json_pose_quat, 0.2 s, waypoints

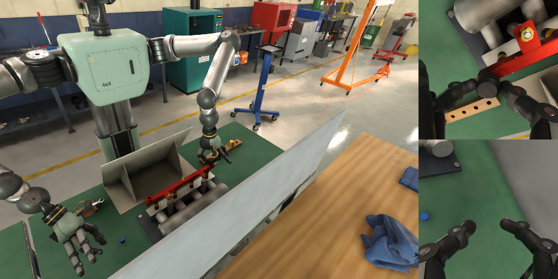R 578 -315 142, 64 39 -66, 77 -38 52, 30, tips 0 -25 144, 23 102 129, 0 23 146, -23 101 131. L 514 206 166, 4 9 -100, -56 -82 -9, 25, tips 0 22 144, 23 -84 143, 0 -21 146, -23 -77 145. Base. Camera 1022 -284 833, -58 54 -61, 65 76 5
{"right": {"position": [0.578, -0.315, 0.142], "rotation": [0.042, 0.722, 0.557, 0.408], "gripper": 0.030, "thumb": [0.000, -0.025, 0.144], "index": [0.023, 0.102, 0.129], "middle": [0.000, 0.023, 0.146], "ring": [-0.023, 0.101, 0.131]}, "left": {"position": [0.514, 0.206, 0.166], "rotation": [0.047, -0.955, 0.293, -0.005], "gripper": 0.025, "thumb": [0.000, 0.022, 0.144], "index": [0.023, -0.084, 0.143], "middle": [0.000, -0.021, 0.146], "ring": [-0.023, -0.077, 0.145]}, "base": [0.000, 0.000, 0.000]}

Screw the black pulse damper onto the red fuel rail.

{"right": {"position": [0.578, -0.315, 0.141], "rotation": [0.042, 0.722, 0.558, 0.407], "gripper": 0.031, "thumb": [0.000, -0.026, 0.144], "ring": [-0.023, 0.103, 0.128]}, "left": {"position": [0.514, 0.206, 0.163], "rotation": [0.046, -0.890, 0.453, -0.013], "gripper": 0.011, "thumb": [0.000, 0.002, 0.137], "index": [0.023, -0.089, 0.140], "middle": [0.000, 0.010, 0.133], "ring": [-0.023, -0.078, 0.145]}}
